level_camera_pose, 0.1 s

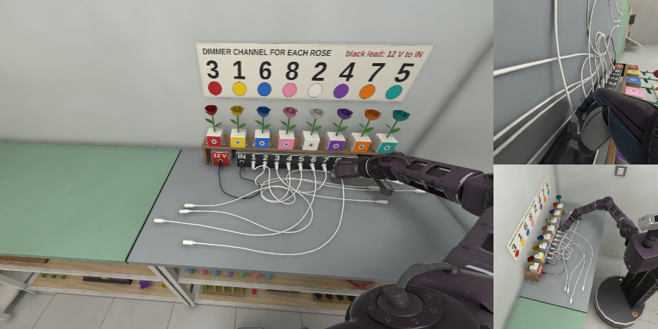R 346 512 502, 19 68 71, -98 20 6, 2, tips 15 28 91, 15 48 92, 5 38 53, -8 36 47, -18 35 43. Base. Camera 542, 0 68 73, 100 0 0
R587628376519568571402520506002t500500500i500500500m500500500r500500500l500500500 B500500500

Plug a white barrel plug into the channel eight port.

R586629378517569571402520504000t500513493i503488492l501499501
